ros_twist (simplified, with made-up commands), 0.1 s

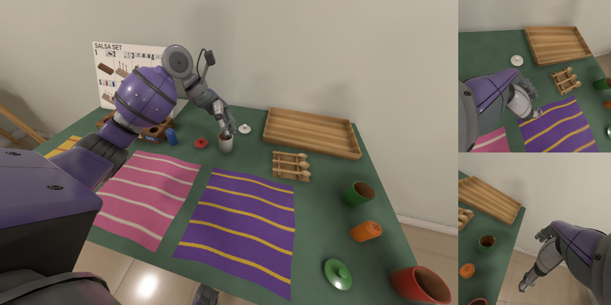R 476 -329 232, 0 0 -100, 100 0 0, 96, tips 15 -12 123, 21 106 124, 4 106 125, -13 107 122. L 483 204 146, -39 -65 -66, -84 -4 54, 21, tips 15 -29 124, 21 -65 125, 4 -65 125, -12 -65 122. Base. Head 28 48. Camera 168 37 450, 59 31 -74, 47 -88 0

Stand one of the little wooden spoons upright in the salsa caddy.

right_twist: {linear: {x: 0.000, y: 0.000, z: 0.000}, angular: {x: 0.00, y: 0.00, z: 0.00}}
right_gripper: {position: 0.096}
right_thumb: {thumb_x: 0.000, thumb_y: 0.000, thumb_z: 0.000}
right_index: {index_x: 0.000, index_y: 0.000, index_z: 0.000}
right_middle: {middle_x: 0.000, middle_y: 0.000, middle_z: 0.000}
right_ring: {ring_x: 0.000, ring_y: 0.000, ring_z: 0.000}
left_twist: {linear: {x: 0.027, y: -0.301, z: -0.031}, angular: {x: 0.16, y: 0.16, z: -0.32}}
left_gripper: {position: 0.021}
left_thumb: {thumb_x: 0.000, thumb_y: 0.000, thumb_z: 0.000}
left_index: {index_x: 0.000, index_y: 0.000, index_z: 0.000}
left_middle: {middle_x: 0.000, middle_y: 0.000, middle_z: 0.000}
left_ring: {ring_x: 0.000, ring_y: 0.000, ring_z: 0.000}
cmd_vel: {linear: {x: 0.000, y: 0.000}, angular: {z: 0.00}}
head: {pan: 0.00, tilt: 0.00}
